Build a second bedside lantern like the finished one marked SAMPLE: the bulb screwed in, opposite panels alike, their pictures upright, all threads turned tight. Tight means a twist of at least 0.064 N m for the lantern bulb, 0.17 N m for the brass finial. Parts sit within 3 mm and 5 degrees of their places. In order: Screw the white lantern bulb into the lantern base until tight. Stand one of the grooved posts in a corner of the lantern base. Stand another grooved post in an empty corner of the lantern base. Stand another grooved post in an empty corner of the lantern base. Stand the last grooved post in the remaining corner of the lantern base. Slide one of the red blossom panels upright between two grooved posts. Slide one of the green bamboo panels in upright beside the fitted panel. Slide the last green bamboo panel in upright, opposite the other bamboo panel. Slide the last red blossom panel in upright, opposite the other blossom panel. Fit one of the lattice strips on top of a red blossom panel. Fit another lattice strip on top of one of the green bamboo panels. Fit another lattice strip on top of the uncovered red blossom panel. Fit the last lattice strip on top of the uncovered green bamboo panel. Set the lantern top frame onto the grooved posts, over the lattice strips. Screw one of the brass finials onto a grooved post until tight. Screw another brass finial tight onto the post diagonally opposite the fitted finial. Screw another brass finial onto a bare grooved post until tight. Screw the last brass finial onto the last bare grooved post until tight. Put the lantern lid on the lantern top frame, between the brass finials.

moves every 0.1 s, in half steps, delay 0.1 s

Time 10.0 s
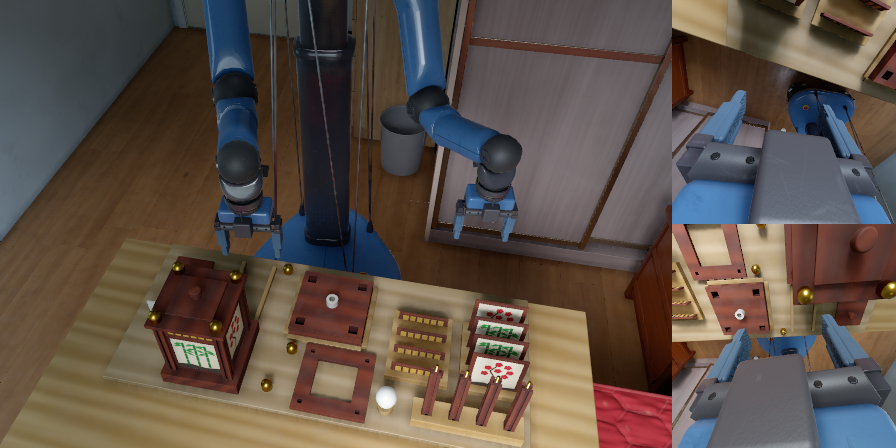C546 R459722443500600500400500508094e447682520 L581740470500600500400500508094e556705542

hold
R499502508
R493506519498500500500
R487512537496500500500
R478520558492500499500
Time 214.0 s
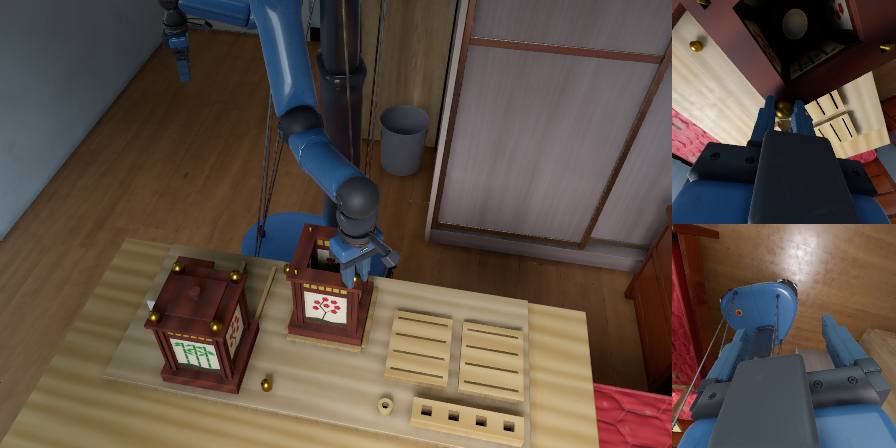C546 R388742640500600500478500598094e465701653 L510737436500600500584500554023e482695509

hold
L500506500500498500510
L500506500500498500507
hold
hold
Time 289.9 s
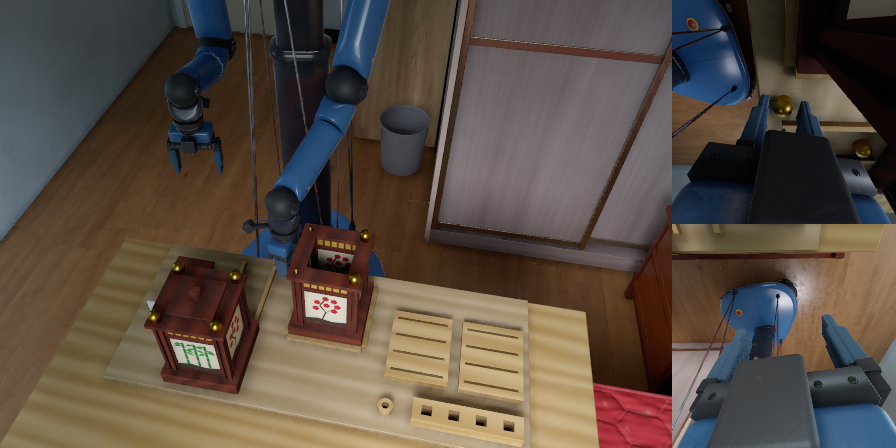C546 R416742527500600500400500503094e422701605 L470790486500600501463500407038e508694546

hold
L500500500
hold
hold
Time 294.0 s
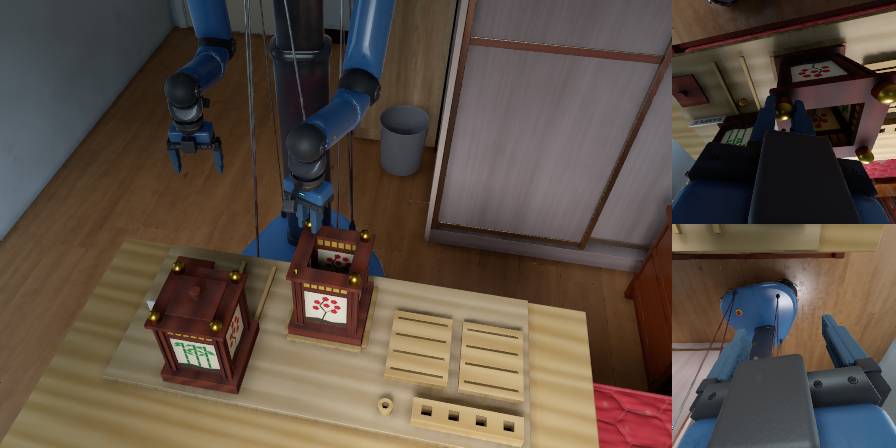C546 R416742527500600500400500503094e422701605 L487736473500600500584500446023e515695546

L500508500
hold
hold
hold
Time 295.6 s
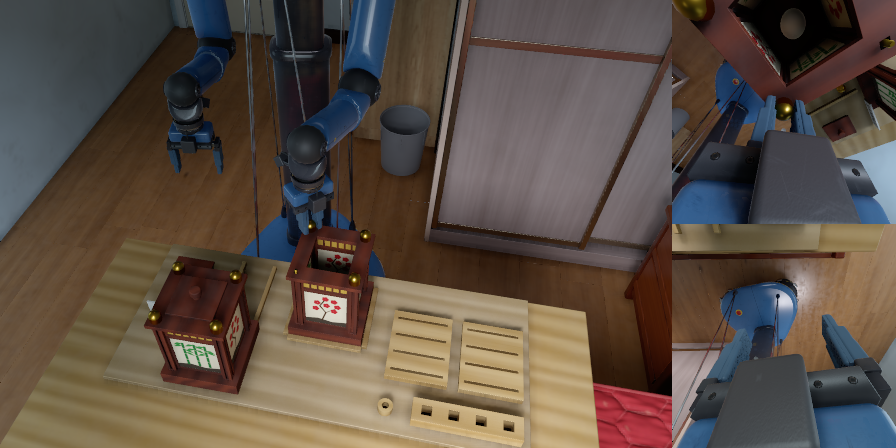C546 R416742527500600500400500503094e422701605 L487737473500600500409500458023e515695546

L500504500500618500500
L502504500500618500500
L502504500500616500500
L500504500500616500500
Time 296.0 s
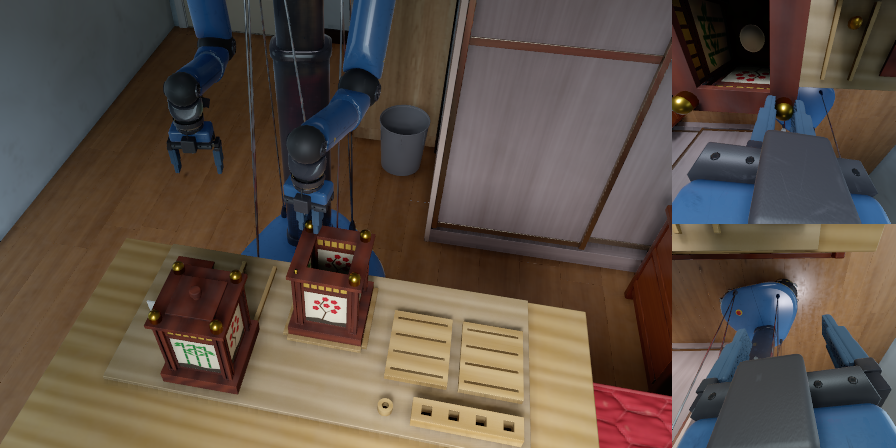C546 R416742527500600500400500503094e422701605 L487737473500600500411500545023e515695546

L500504500500618500500
L500504500500618500500
L500504500500616500500
L500504500500618500500
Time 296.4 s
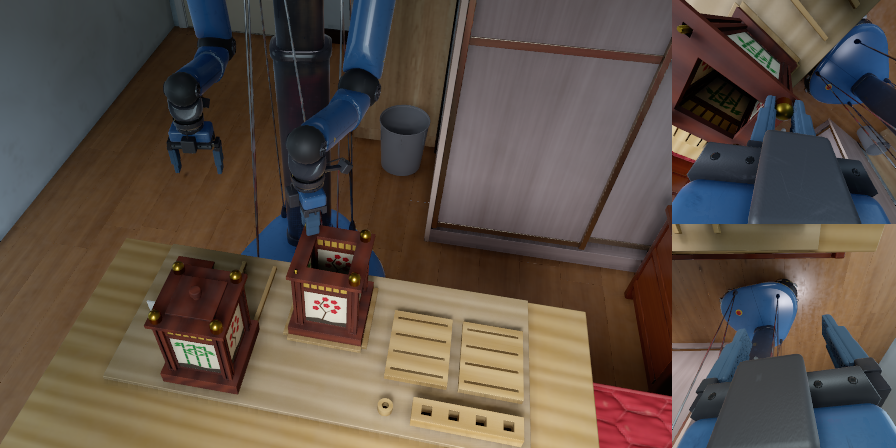C546 R416742527500600500400500503094e422701605 L487737473500600500478500598023e515695546

L500504500500618500500
L500504500500618500500
L500504500500618500500
L500504500500618500500
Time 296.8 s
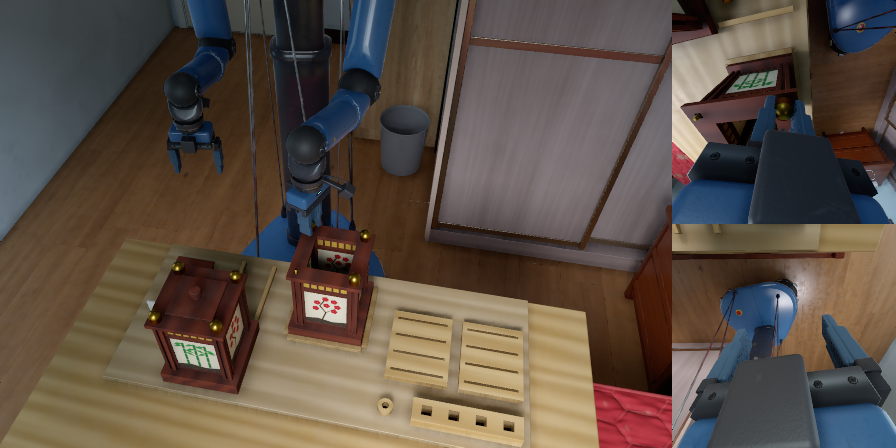C546 R416742527500600500400500503094e422701605 L487737473500600500563500578023e515695546

L500504500500616500500
L500504500500612500500
L500504502500590500500
L500504502500562500500
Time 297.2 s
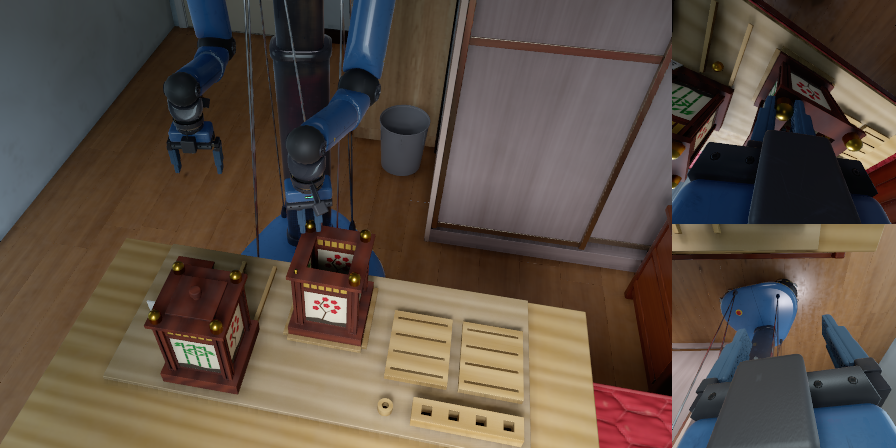C546 R416742527500600500400500503094e422701605 L487737473500600500600500504023e515695546

L500504500500534500500
hold
hold
L500504500500500500510
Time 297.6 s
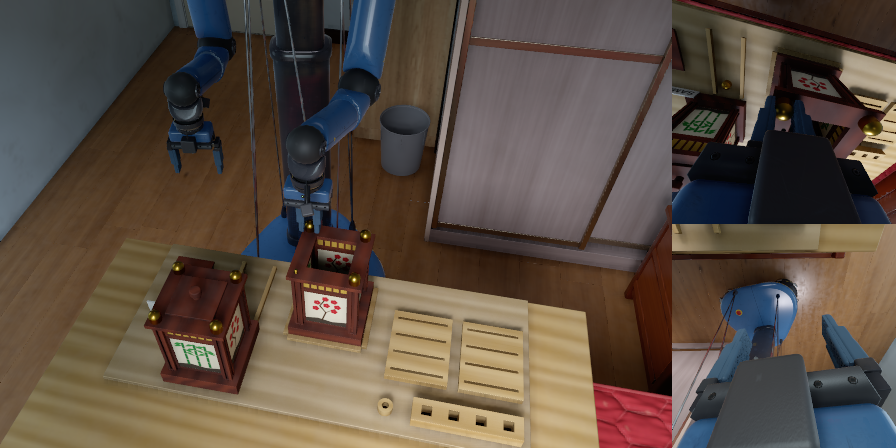C546 R416742527500600500400500503094e422701605 L487737473500600500599500483023e515695546

L500504500500500500508
hold
hold
L500500500500494500500
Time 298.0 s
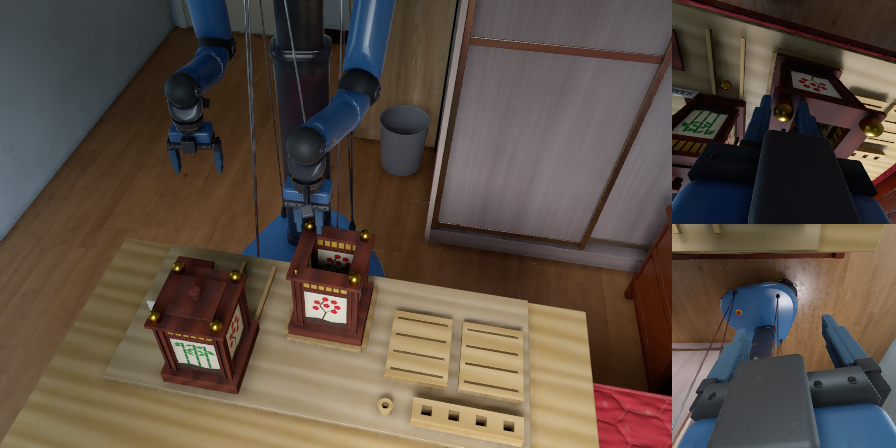C546 R416742527500600500400500503094e422701605 L487738473500600500599500483033e515695546

L500498502500464500500
L500496502500428500500
L500498500500404500500
L500498500500390500500
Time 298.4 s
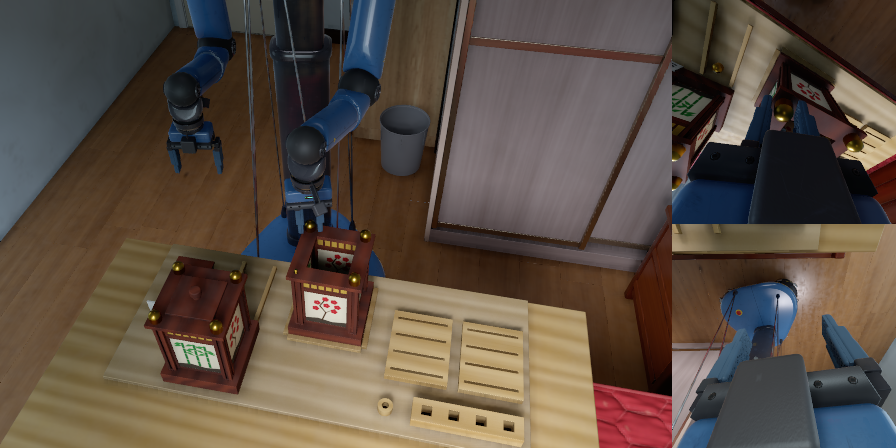C546 R416742527500600500400500503094e422701605 L487737473500600500598500521031e515695546

L502498500500384500500
L502498500500384500500
L500496500500384500500
L500496502500384500500
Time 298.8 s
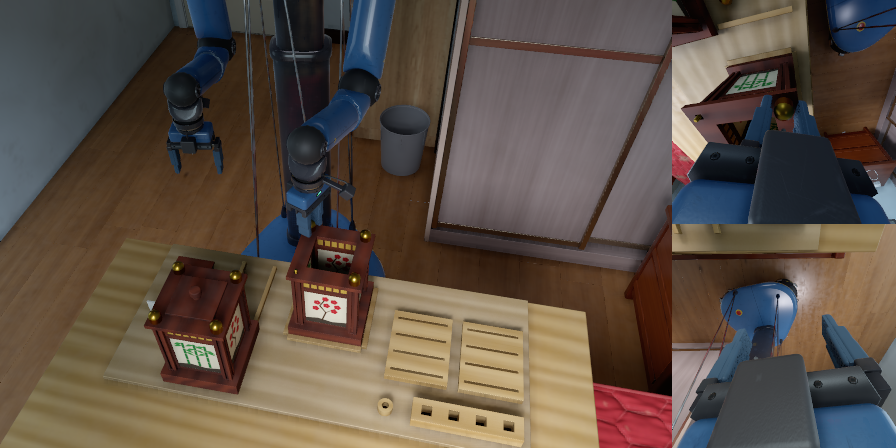C546 R416742527500600500400500503094e422701605 L487737473500600500546500589031e515695546

L500498502500384500500
L500498500500384500500
L500498500500386500500
L500498500500384500500
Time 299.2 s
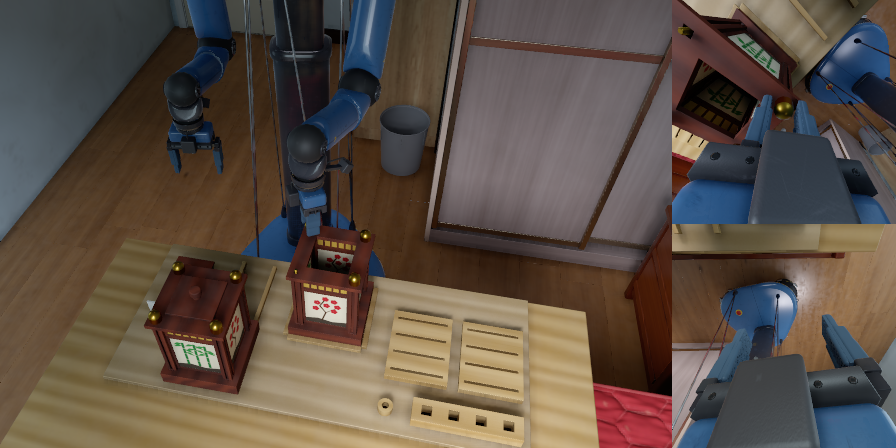C546 R416742527500600500400500503094e422701605 L487737473500600500459500591031e515695546

L500498500500384500500
L500498500500384500500
L500500500500386500500
L500500500500386500500
